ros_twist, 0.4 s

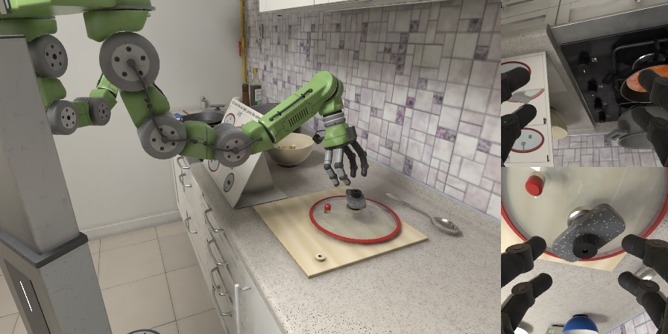R 470 -562 1039, -10 -38 -92, 97 -26 0, 63, tips 19 -39 147, 18 39 146, -18 39 146, -18 -39 147. L 554 278 1132, 32 -36 -88, 75 66 0, 90, tips 19 52 147, 18 -54 146, -18 -53 147, -18 53 146. Base. Camera -362 -806 1429, 75 53 -39, 56 -83 -3

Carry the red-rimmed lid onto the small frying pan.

right_twist: {linear: {x: 0.020, y: -0.028, z: -0.001}, angular: {x: -0.13, y: 0.11, z: -1.57}}
right_gripper: {position: 0.063}
right_thumb: {thumb_x: 0.000, thumb_y: 0.000, thumb_z: 0.000}
right_index: {index_x: 0.000, index_y: 0.000, index_z: 0.000}
right_middle: {middle_x: 0.000, middle_y: 0.000, middle_z: 0.000}
right_ring: {ring_x: 0.000, ring_y: 0.000, ring_z: 0.000}
left_twist: {linear: {x: 0.001, y: 0.000, z: -0.001}, angular: {x: 0.00, y: 0.00, z: 0.00}}
left_gripper: {position: 0.090}
left_thumb: {thumb_x: 0.000, thumb_y: 0.000, thumb_z: 0.000}
left_index: {index_x: 0.000, index_y: 0.000, index_z: 0.000}
left_middle: {middle_x: 0.000, middle_y: 0.000, middle_z: 0.000}
left_ring: {ring_x: 0.000, ring_y: 0.000, ring_z: 0.000}
cmd_vel: {linear: {x: 0.000, y: 0.000}, angular: {z: 0.000}}
